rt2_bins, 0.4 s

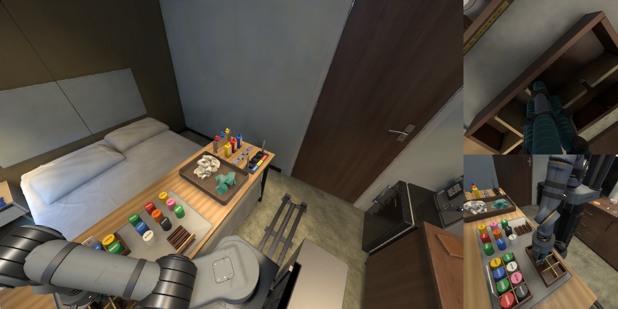R 463 319 60, 0 0 -100, -1 -100 0, 21. Base. Camera -8 102 913, 46 -61 -65, -79 -61 0

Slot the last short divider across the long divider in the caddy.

0 120 99 157 128 128 88 213 128 128 128
